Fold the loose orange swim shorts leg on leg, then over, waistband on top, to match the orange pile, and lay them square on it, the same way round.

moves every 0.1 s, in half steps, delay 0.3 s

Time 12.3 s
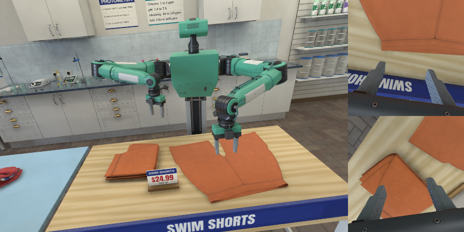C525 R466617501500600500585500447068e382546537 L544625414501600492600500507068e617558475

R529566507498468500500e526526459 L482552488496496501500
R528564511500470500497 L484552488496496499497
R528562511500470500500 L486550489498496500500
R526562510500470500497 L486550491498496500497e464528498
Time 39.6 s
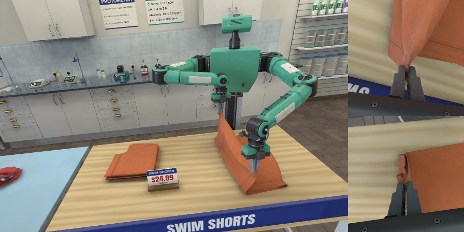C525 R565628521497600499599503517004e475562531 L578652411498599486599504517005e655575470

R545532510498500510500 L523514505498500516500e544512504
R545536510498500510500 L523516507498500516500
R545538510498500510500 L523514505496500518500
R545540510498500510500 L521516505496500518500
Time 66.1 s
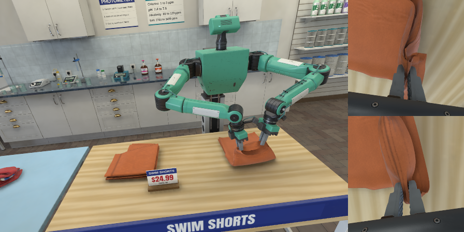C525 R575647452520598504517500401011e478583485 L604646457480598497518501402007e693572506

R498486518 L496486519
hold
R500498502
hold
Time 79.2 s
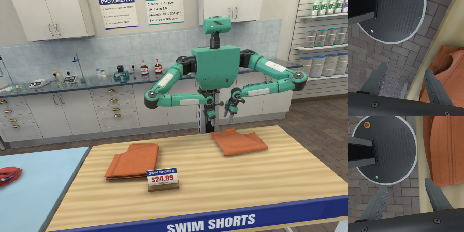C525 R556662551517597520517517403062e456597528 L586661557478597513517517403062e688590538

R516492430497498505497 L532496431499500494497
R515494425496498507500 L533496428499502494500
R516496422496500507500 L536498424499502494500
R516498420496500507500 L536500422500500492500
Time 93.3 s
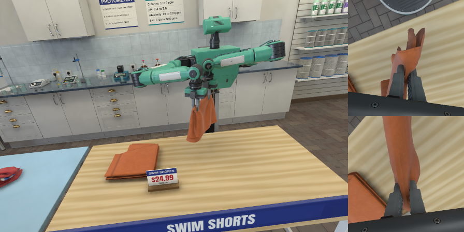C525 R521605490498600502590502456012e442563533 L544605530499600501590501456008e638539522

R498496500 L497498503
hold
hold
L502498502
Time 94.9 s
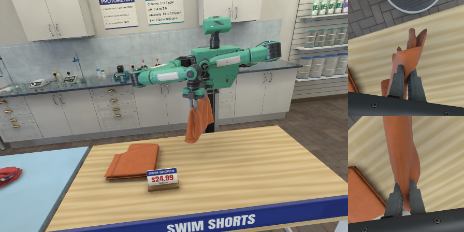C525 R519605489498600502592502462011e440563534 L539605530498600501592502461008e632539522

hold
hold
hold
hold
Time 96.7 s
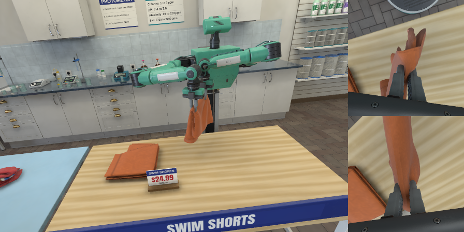C525 R519605489498600502592502462011e440563534 L539605530498600501592502461008e632539522

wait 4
B499497501
B498492502
B497486504
B497480506
B496474508
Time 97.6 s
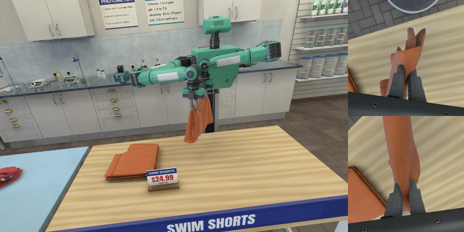C525 R519605489498600502592502462011e440563534 L539605530498600501592502461008e632539522

R500498502 B495469509
B494464510
B493460512
B492455513
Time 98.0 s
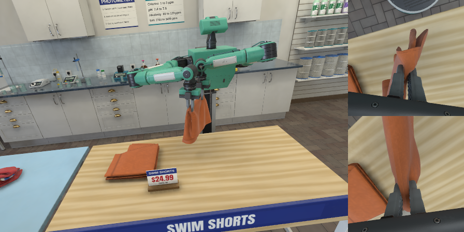C525 R513605488498600502593502463011e434563532 L532605530498600501593502463008e625539524

B491451514
B491446515
B490443517
B490439518
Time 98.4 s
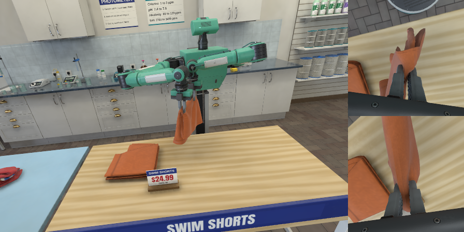C525 R501605487498600502594502466011e420563529 L519605529498600501594502466008e612539526

B489437519
B489434519
B489432520
B489431520
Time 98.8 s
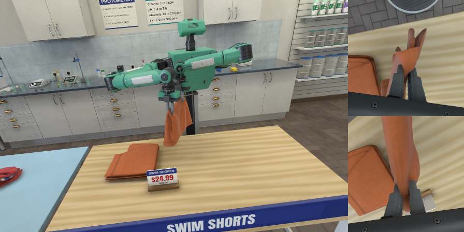C525 R484605485498600502596502471011e401563522 L499605528498600501596502471008e593539530

B488430520
B488429521
B488428521
B488428521
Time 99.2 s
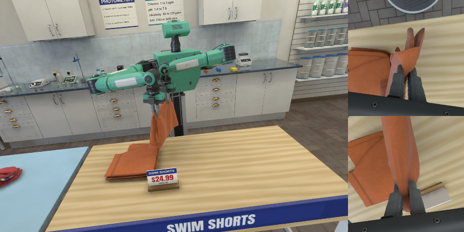C525 R463605481498600502597502477011e378563513 L476605525498600501597502476007e570539532

B488429521
B489430521
B489432520
B489433519
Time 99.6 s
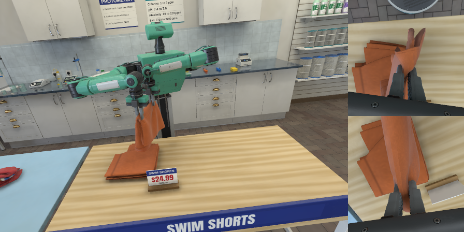C525 R442605476498600501598502483011e355563503 L452605520498600501598502482007e545539533

B489436518
B489439518
B490442517
B491446516
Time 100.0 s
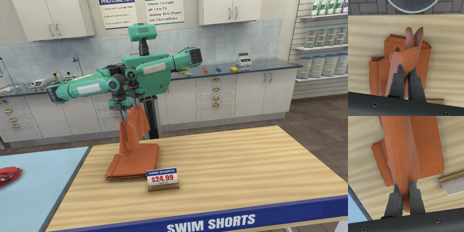C525 R422605469498600501599502489011e334563491 L430605514498600501599502488007e521539533

B492449515
B492454513
B493459512
B493463511
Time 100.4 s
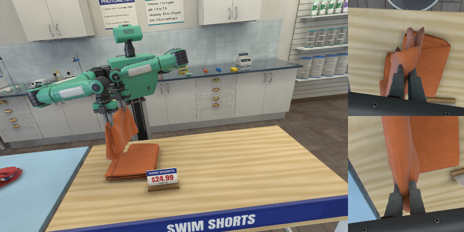C525 R404605463498600501600502494011e316563480 L410605508498600501600502493007e501539531

B494468510
B495473508
B497479506
B497485504
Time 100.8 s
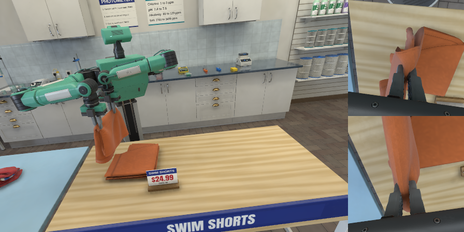C525 R392605457498600501600502497011e303563472 L396605503498600501600502497007e486539530

B498490503
hold
hold
hold
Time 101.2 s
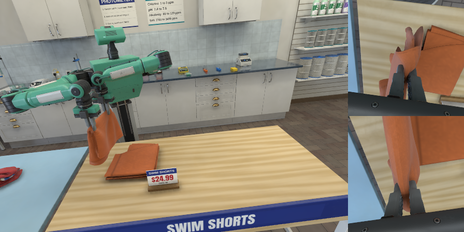C525 R386605454498600501600502499011e297563467 L389605500498600501600502499007e479539529

hold
L499498504500500498500
hold
hold
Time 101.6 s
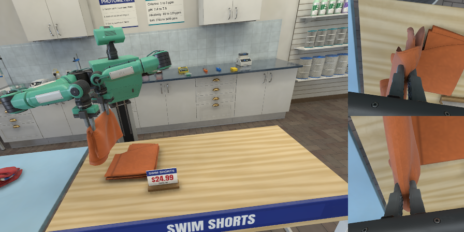C525 R386605454498600501600502500011e296563466 L389605500498600500600502499007e478539529

hold
hold
hold
hold
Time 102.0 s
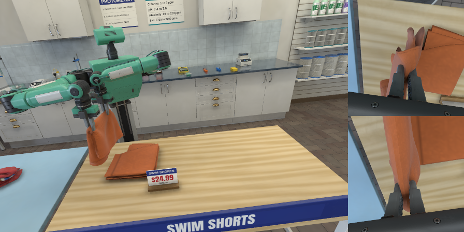C525 R385605454498600501600502500011e296563466 L388605500499600501600501499007e477539528

hold
hold
hold
hold
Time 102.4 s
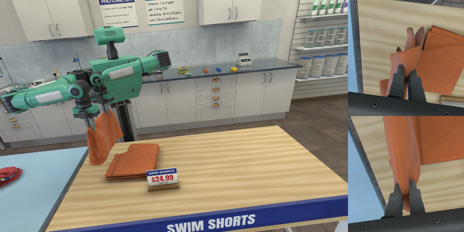C525 R386605454498600501600502500011e296563466 L389605500499600501600501499007e477539528

hold
hold
hold
hold
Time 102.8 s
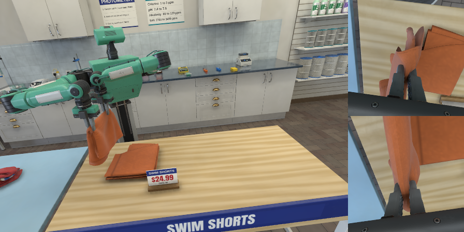C525 R386605454498600501600502500011e296563466 L389605500499600501600501499007e477539528

hold
hold
hold
hold
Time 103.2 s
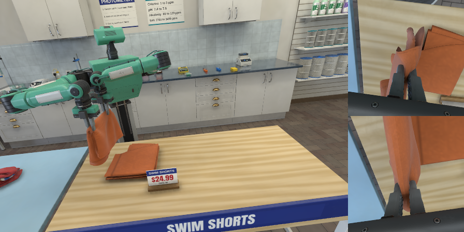C525 R386605454498600501600502500011e296563466 L389605500499600501600501499007e477539528

hold
hold
hold
hold
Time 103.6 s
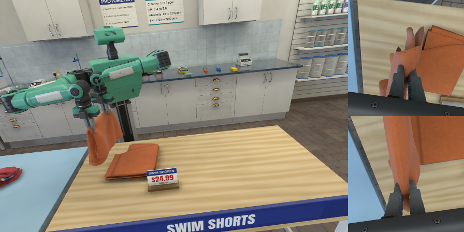C525 R386605454498600501600502500011e296563466 L389605500499600501600501499007e477539528

hold
hold
hold
hold
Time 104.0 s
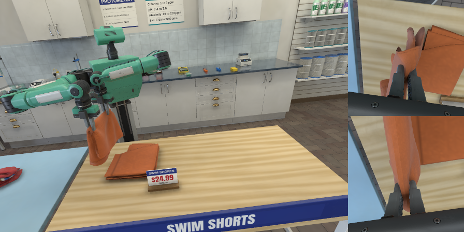C525 R386605454498600501600502500011e296563466 L389605500499600501600501499007e477539528

hold
hold
R500502502 L499502504
R500508502 L500510502
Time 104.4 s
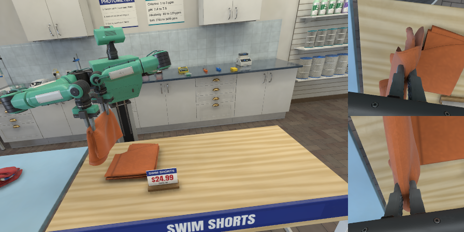C525 R386605454498600501600502500011e296563466 L389605500499600501600501499007e477539528

R500518502 L498518502
R500524500 L498524502
R498530500500498500500 L498530502500498500500
R498534500 L498536502
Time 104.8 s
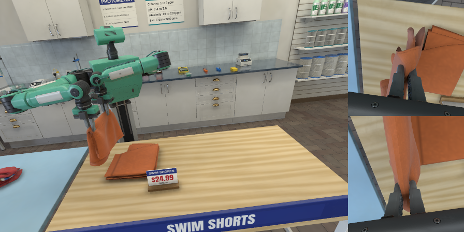C525 R385606454498600501600502500011e296564467 L388606500499600501600501499007e477539528

R498536500 L498538502
R500536498500498500500 L496536499
R500534498 L498534500500498500500
R502530498 L502530500
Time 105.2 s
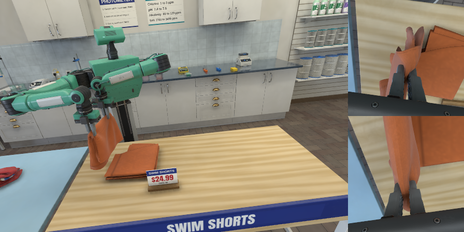C525 R385613454498600501600502500011e295566467 L388613499499600501600501500007e476543527

R508526500 L508526502
R516522502 L516524502e512508503
R524520501 L526522502
R533518501 L534520504
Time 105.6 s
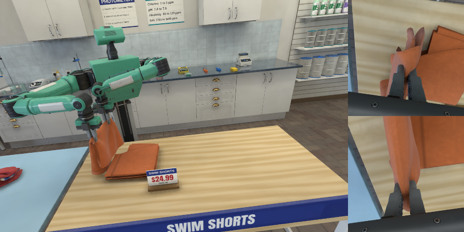C525 R385621453498600502600502501011e295570467 L387621498499600501600501501007e475548526

R538514503 L536516506
R538512503 L538512505
R536506502498500502500 L536508504
R534502502 L536504504
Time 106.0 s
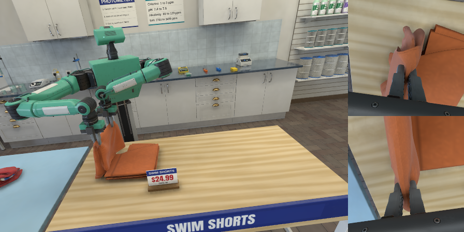C525 R390626452498600502600502501011e299572465 L392626498499600501600501501007e479549527

R534500504 L536502504500500502500
R534500502 L536500502
R536500502500500502500e543496489 L536500504
R538500503 L536500504500500502500
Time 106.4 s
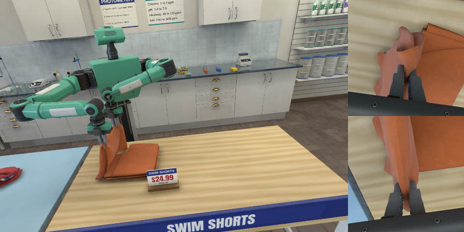C525 R397628452497600501600503501011e307573463 L400628498499600501600501501007e485551529

R536498502500500502500 L538500503
R536498502499500504500 L538500503502500502500
R536498502 L536500504501500504500
R534500502500500502500 L534500504
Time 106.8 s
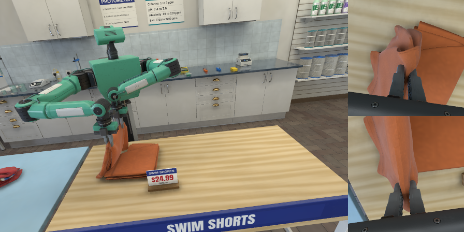C525 R405629452496600501600504501011e315573461 L407629498497600500600503500007e492551532

R533500501500500502500 L532500503500498502500e529500519
R531502501499500504500 L532502503500498502500e527500518
R530506503 L530506503499500504500
R530510503499500504500 L530512505
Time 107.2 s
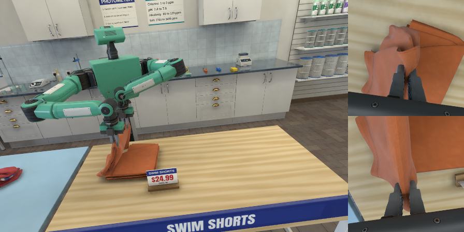C525 R412630452494600501600506501011e323573460 L415629498495600501600505500007e499553537

R528516502 L528518504502500502500
R527522500499500504500 L526524504501500504500
R525528500499500504500 L526528502
R526530502501498504500 L526532504499500504500
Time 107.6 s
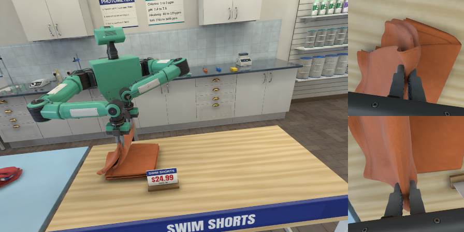C525 R419631452492600501600508501011e331574459 L421631498493600500600507500007e505553540

R524530501 L524532503499500504500
R522532503499500504500 L523534505499498504500
R520530503 L521532505499498504500
R520528501499500504500 L522528503501500504500e515520514
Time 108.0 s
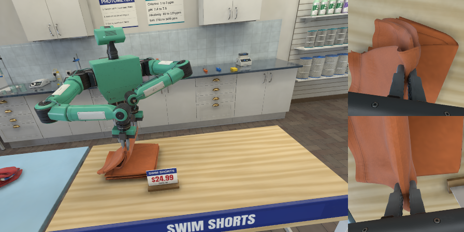C525 R424638452489599501599511501011e338577459 L427637498490599501599510500007e509558544

R520524501499500504500 L522526503501500504500e514516511
R520524501499500504500 L522526503499500504500
R522524501499500504500 L522526503499500504500
R522526501499500506500 L521528505501500504500
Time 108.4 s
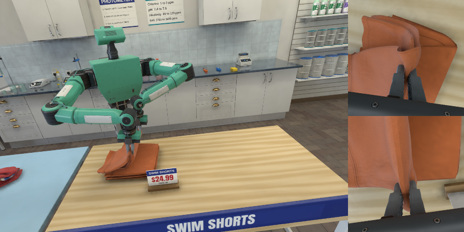C525 R429644452486599501599514501011e344580460 L432644498487599501599513501007e513563547

R522524501499500506500 L522526503501498504500
R518524500499500504500 L520524503499498504500
R516520502499500504500 L516522504499500504500
R514516501 L514518503501500504500
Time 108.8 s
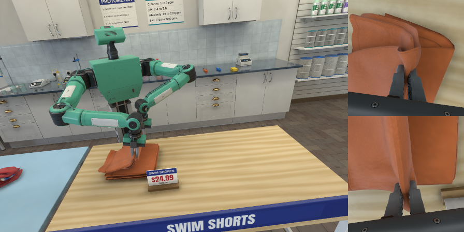C525 R434650452482598501598518501011e352582462 L436650498484599501599516500007e516567550

R510512500500500502500 L511512505
R506508501 L507508504500500502500
hold
hold
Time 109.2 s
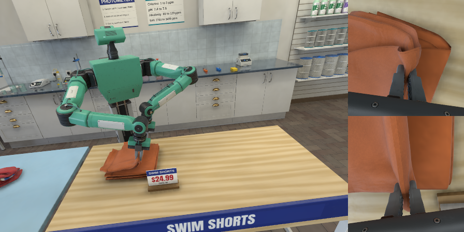C525 R438655452479598501598521501011e358585463 L440655497481598500598519501007e519570553

hold
hold
R504496501 L503498503
R510498502500500502500 L510500502
R518498502 L518500504500500502500
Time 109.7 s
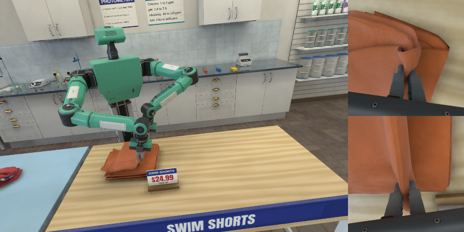C525 R439657452479598501598521501011e359585464 L441656498480598500598520500007e519571554

R524498503500500502500 L523500505
R526498502500500502500 L528500504502500502500
R526498502500500502500 L528500504502500502500
R520500501500500502500 L522500503499498504500e511502515
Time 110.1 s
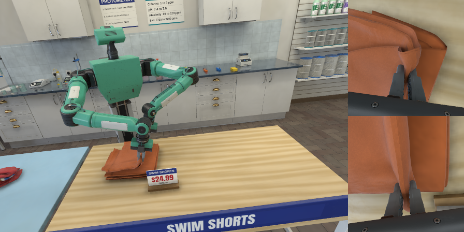C525 R441657452478598501598522501011e362585465 L443657498479598500598521500007e521572555

R516502502499500504500 L516502504e509500512
R510504502 L512506503502500502500
R506508501500500502500 L505510503502500502500
R502516500500500502500 L502516502
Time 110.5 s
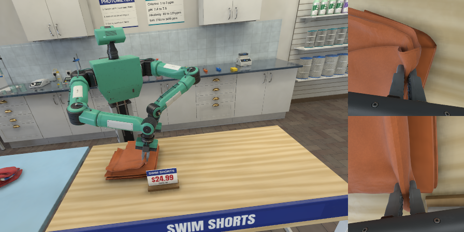C525 R446657452476597501597524501011e369586467 L449657498477597500597523500007e524572559

R500522500499500504500 L502522502500500502500
R500522500 L502524502499500504500
R500520500500500502500 L502522502
R500516500 L501518504502500502500
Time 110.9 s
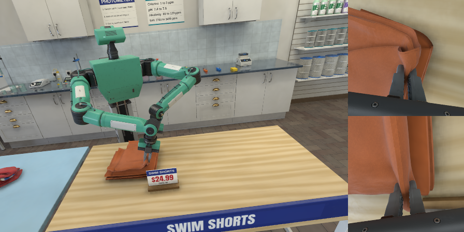C525 R448660452474597501597526501011e372587469 L450660498475597500597525501007e525574561

R498512500 L499514504
R498506500500500500500
hold
hold
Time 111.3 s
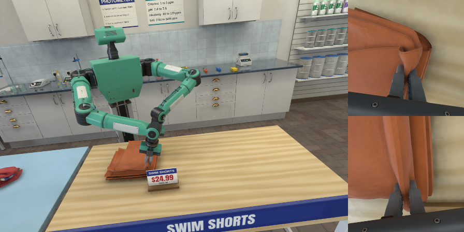C525 R449664452472596501596528501011e375589470 L451664498473596500596527500007e525577562

hold
R500498500499500496510 L502502502499500494509
R504498501500500490516 L505500503500500490517
R506496501501500488500 L506498501501500488500
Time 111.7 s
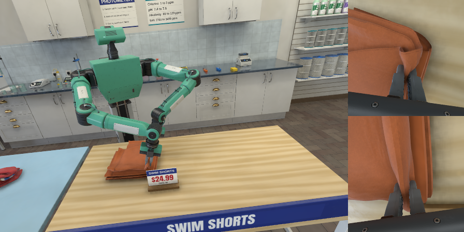C525 R449665452472596501596528501011e376589471 L451665498473596500596527500007e525578562

R506494501499500487509 L508494500499498487509
R508494502499500487500 L508494502499500487500
R508494502499498487508 L508494502501500488509
R508496502501498488500 L510494502501500486500e489482483
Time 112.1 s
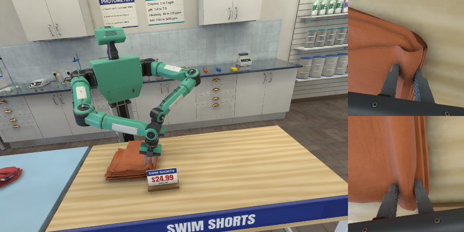C525 R450665452478598501598522501036e373590470 L453665498479598500598521500033e524576560

R508498502501500488508 L510496500499500487509e491482486
R508498502501500488500 L508496500498500489500
R508496502500500492508 L508498502500500492509
R508498502499500496500 L510500502
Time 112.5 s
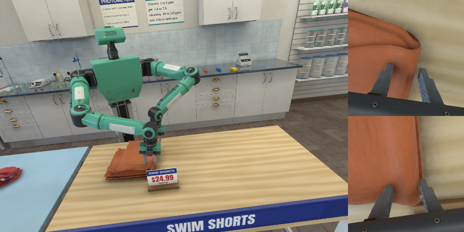C525 R452665452487599500599513502052e370590468 L455664498489599500599511501051e523573558

R508500502 L510500502500500498500
hold
R502498502
hold
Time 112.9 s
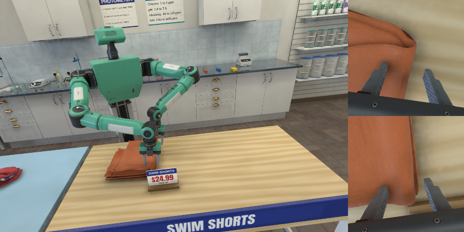C525 R454664452492600500600508501060e368590468 L457664498493600500600507501060e522571557

hold
R498480502 L498480502
R498464502500500498500 L498462502
R498452502 L497448503500500498500
R495450503500500498511 L495446505500500498511
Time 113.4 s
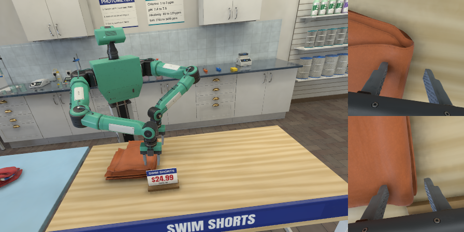C525 R455665452492600500600508501060e369590468 L458664498494600500600506501060e522571557

R495444503e499488496 L493440505e502466502
R495438503500500498505e492472492 L490436508500500498505e502462502
R493438505 L487434511e498462500
R489436504498500498506 L485434513500500498506
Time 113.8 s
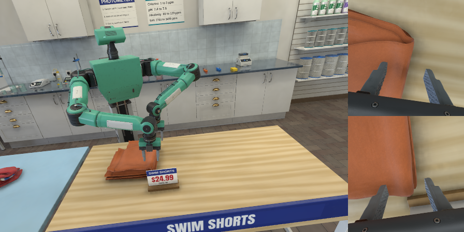C525 R455656452493600500600507502071e367586466 L457655498494600500600506501071e523566558

R488438506 L480432514
R486438507500500498506 L477432519500500498506
R484438507500500498500 L472434522
R482440506500500498505 L470436524500500498505e489462495
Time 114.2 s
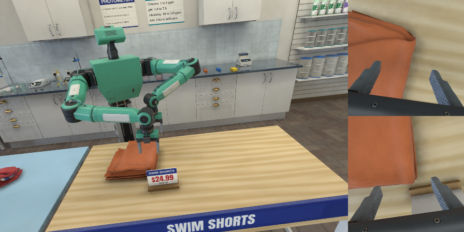C525 R453643453495600500600505502082e364580464 L455641500495600500600505501082e524557559

R480444508500500498500 L465440527500498498500e489460495
R477446509500500498506 L463440528500498498506
R477450509500500498500 L460446530500500498500
R475454509500500498504 L460450532500502498504
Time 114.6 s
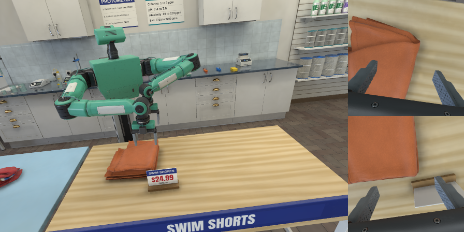C525 R450631454496600500600504502093e359574462 L450628504497600500600503501093e523549559

R475458509 L457456533500500498500
R475462509500500498504 L457458533500500498504
R477468511500500498500 L459464534
R477470509500500498503 L462466530500500500503
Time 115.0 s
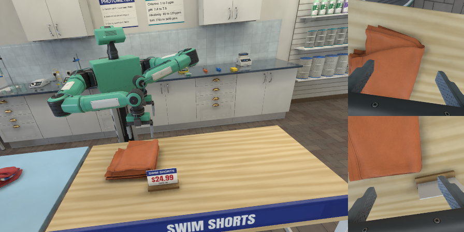C525 R446620455498600500600502502103e354569460 L442616511498600500600502501103e520542558

R480474508 L465472529e480476489
R482480506 L470478524500500498500
R488488506 L482488516
L492496506
